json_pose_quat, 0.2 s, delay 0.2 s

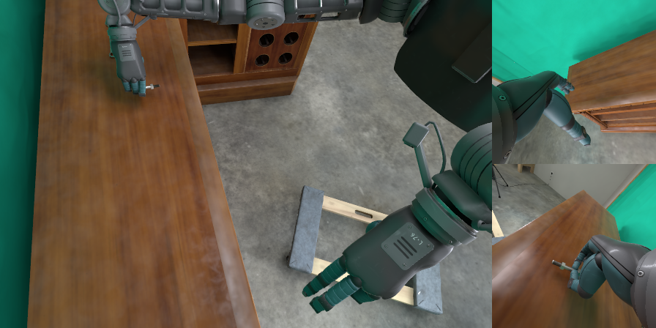R 624 -519 989, 1 1 -100, 38 93 1, 0, tips 17 36 105, 19 51 107, 6 44 63, -10 42 56. L 626 111 1217, 0 0 -100, -100 0 0, 96, tips 15 12 123, 23 -105 124, 6 -106 125, -10 -40 66. Base. Camera 827 66 1629, -40 -33 -85, -78 62 13
{"right": {"position": [0.624, -0.519, 0.989], "rotation": [0.003, 0.193, 0.981, 0.006], "gripper": 0.000, "thumb": [0.017, 0.036, 0.105], "index": [0.019, 0.051, 0.107], "middle": [0.006, 0.044, 0.063], "ring": [-0.010, 0.042, 0.056]}, "left": {"position": [0.626, 0.111, 1.217], "rotation": [0.000, 0.707, -0.707, 0.001], "gripper": 0.096, "thumb": [0.015, 0.012, 0.123], "index": [0.023, -0.105, 0.124], "middle": [0.006, -0.106, 0.125], "ring": [-0.010, -0.040, 0.066]}, "base": [0.000, 0.000, 0.000]}

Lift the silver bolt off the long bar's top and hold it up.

{"right": {"position": [0.641, -0.456, 1.023], "rotation": [-0.023, 0.240, 0.966, 0.088], "thumb": [0.021, 0.054, 0.093], "index": [0.024, 0.032, 0.091], "ring": [-0.010, 0.043, 0.056]}, "left": {"position": [0.630, 0.086, 1.199], "rotation": [0.001, 0.709, -0.701, 0.079], "gripper": 0.060, "thumb": [0.015, -0.010, 0.124], "index": [0.024, -0.080, 0.126], "middle": [0.006, -0.084, 0.125]}}
